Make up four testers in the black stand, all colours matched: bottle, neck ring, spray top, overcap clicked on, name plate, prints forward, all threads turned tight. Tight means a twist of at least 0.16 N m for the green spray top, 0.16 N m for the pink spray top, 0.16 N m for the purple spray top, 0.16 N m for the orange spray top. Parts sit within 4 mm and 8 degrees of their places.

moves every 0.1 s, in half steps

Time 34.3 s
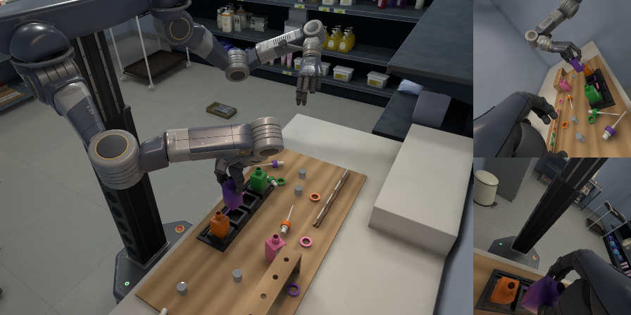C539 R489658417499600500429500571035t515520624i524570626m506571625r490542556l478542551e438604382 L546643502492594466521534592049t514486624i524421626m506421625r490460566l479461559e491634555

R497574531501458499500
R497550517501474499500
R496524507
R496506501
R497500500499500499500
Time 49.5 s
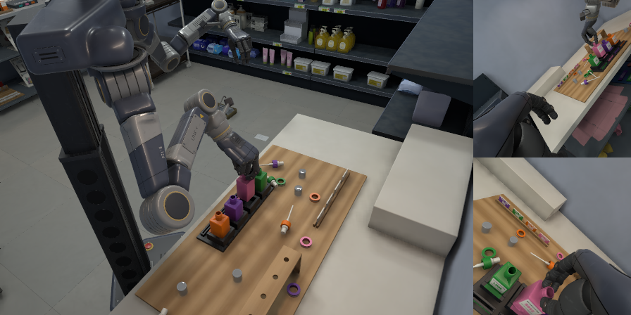C539 R498663436500600500590500457011t516531624i524556625m507557626r490543556l478541551e457633374 L495643584519594471449534579049t514486624i524421626m506421625r490460566l479461559e419634582

hold
hold
hold
R499500496
hold
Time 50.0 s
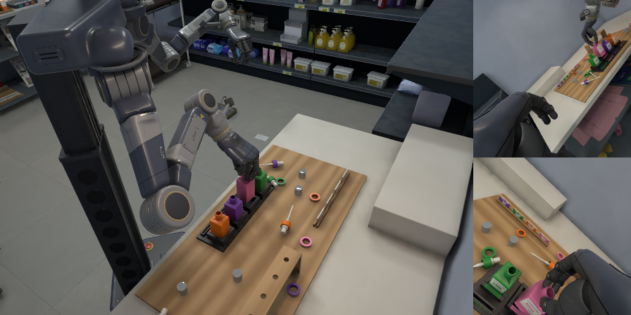C539 R498663436500600500590500457011t516531624i524557626m505556625r490543556l478542551e457633374 L496643584519594471449534579049t514486624i524421626m506421625r490460566l479461559e419634582

hold
hold
R500498500499486499500e502480482
R501502501499474499500
R500510500500478497500t499515496
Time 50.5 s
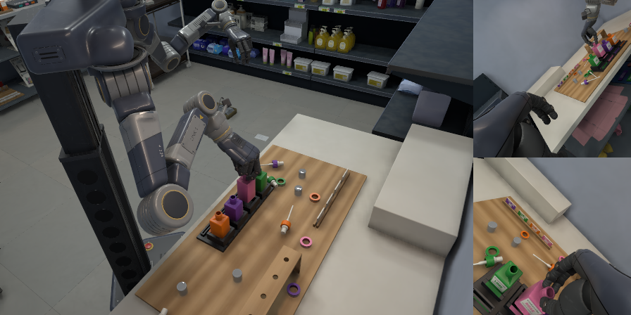C539 R499663436500600499593499464011t516531624i524557626m505556625r490543556l478542551e457629370 L496643584519594471449534579049t514486624i524421626m506421625r490460566l479461559e419634582

R499518499500488497500
R497522497
R499526499
R499528499
R497524500
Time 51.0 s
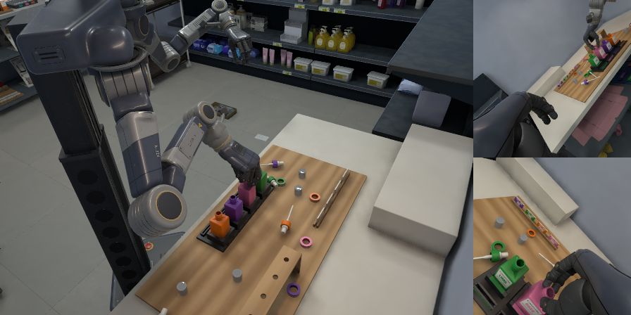C539 R499670436501600499596498471011t516531625i524557626m505556625r490543556l478542551e454627368 L496643584518594471449534579049t514486624i524421626m506421625r490460566l479461559e419634582

R499514499
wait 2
Rt499511497i499495498m500493497
Rt500504499i500498499m500498499
Rt500499500i500501500m500501500
Rt500498500i500502500m500502500
Rt500497500i500503500m500503500
R497500500500498500500t500496500i500504500m500504500
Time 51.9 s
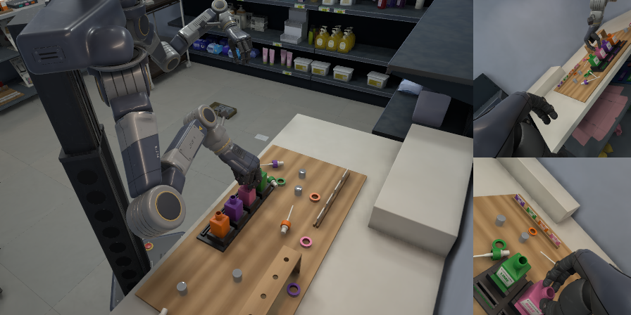C539 R499672436502600499596498471016t516528625i524559625m506559626r490543556l478542551e454628368 L496643584519594471449534579049t514486624i524421626m506421625r490460566l479461559e419634582

Rt500491500i500513500m500513500r500499502l500498504
Rt500495500r500498506l500499503
Rr500499504l501498506
Rm501502500l501500503
Rr500500502l500500503
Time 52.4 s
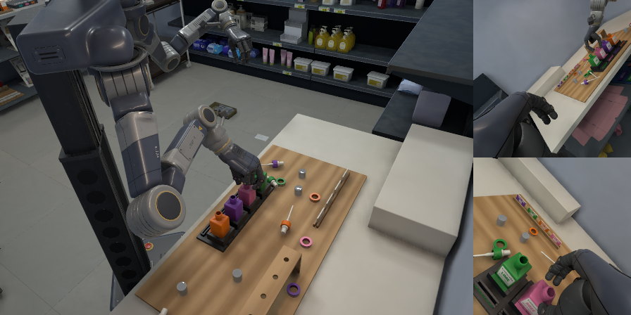C539 R499672436501600499596498472035t515522625i524572625m506572626r490541561l479540556e454627367 L496643584519594471449534579049t514486624i524421626m506421625r490460566l479461559e419634582

Rl500500502
R499496499r500500502
R499472499r500500502
R501448496r500500502l500500501
R513440487499490499500r500500502
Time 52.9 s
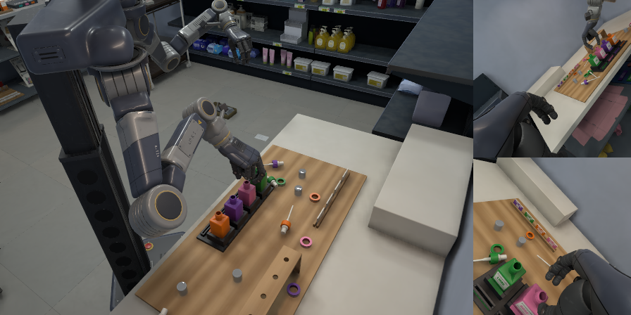C539 R500665435502600499596498473035t515522625i524572625m507571626r490541564l478540559e454627368 L496643584519594471449534579049t514486624i524421626m506421625r490460566l479461559e419634582

R530442476499476496500e492450463
R547452462499462493500r500499501l501499501e464422440
R555460454500452492500r500499501
R554466455501444490500
R547472459503442489500
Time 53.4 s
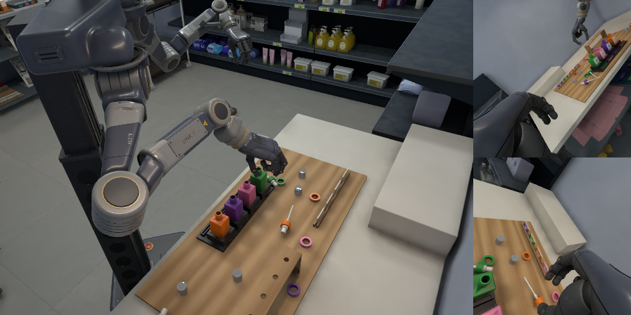C539 R512654427507600500599493510035t515522625i524572625m507571626r490540566l479539560e444607354 L496643584519594471449534579049t514486624i524421626m506421625r490460566l479461559e419634582

R537478466504448487500e448404473
R528482475506452489500
R523486480506454492500
R520488480506460492500e508394500
R519490482504468493500e508436503
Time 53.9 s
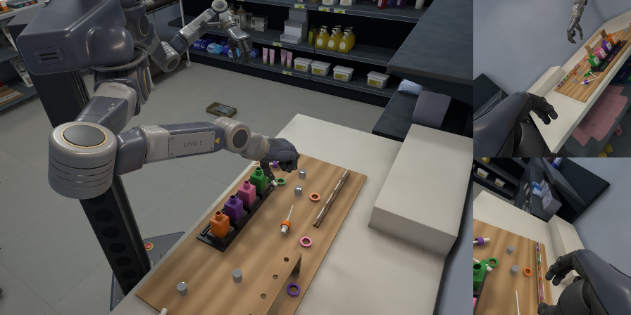C539 R521649421514599509584483552035t515522625i524572625m507571626r490540566l479539560e439578350 L496643584518594471449534579049t514486624i524421626m506421625r490460566l479461559e419634582

R517492483503474494500e500498500
R513492487504474496500e484556496 Le501496501
R509494489506472494500e479590498
R510494487506468494500e491596506
R519488482506452494500e515600513
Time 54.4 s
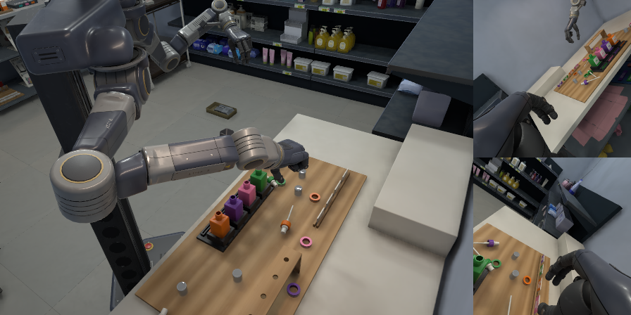C539 R526647417515597518563477574035t515522625i524572625m507571626r490540566l479539560e435592350 L495642584519594471449534579049t514486624i524421626m506421625r490460566l479461559e419634582

R526486478509438494500
R530486476511434494500
R530486479511438494500
R521488485509452497500
R511490489506468497500e556490512
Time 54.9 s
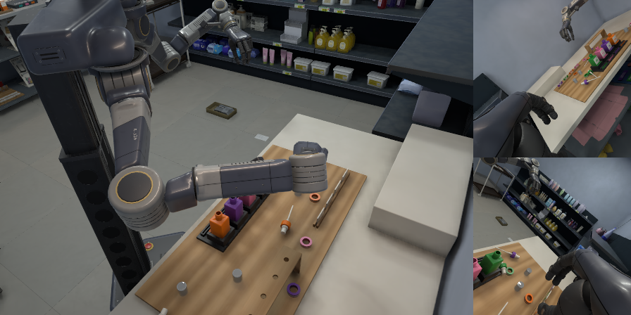C539 R533643412505594534516466593035t515522625i524572625m507571626r490540566l479539560e453606356 L496643584518594471449534579049t514486624i524421626m506421625r490460566l479461559e419634582

R503494494501484499500e531490506
hold
hold
R497500500500500500500
hold
